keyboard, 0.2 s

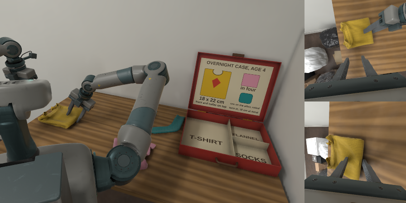R -405 620 913, -48 87 13, 83 50 -24, 57. L -549 469 812, 4 99 13, 96 0 -28, 49. Base. Camera 651, 3 48 88, 100 -6 0

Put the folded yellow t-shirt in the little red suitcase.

R> a2 x1
